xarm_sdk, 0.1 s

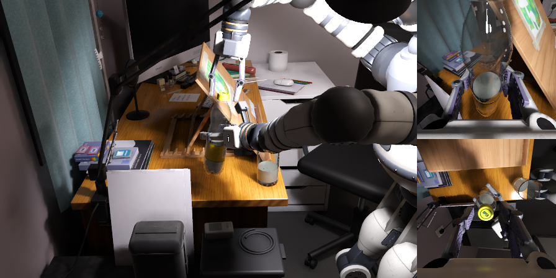R 465 -82 284, 17 4 -98, -98 13 -17, 52. L 495 -84 160, 59 -75 -31, -81 -56 -16, 54. Camera 465 815 608, 5 -89 -46, -100 -3 -5
right.set_servo_cartesian([465.4, -82.0, 284.3, -170.4, 3.8, -97.0])
right.set_gripper_position(367)
left.set_servo_cartesian([495.0, -84.0, 159.6, -152.5, -69.3, -81.0])
left.set_gripper_position(382)

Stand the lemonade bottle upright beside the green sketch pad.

right.set_servo_cartesian([453.7, -84.9, 308.3, -170.4, 3.9, -97.0])
left.set_servo_cartesian([494.9, -84.0, 160.8, -152.4, -69.3, -81.4])
left.set_gripper_position(343)
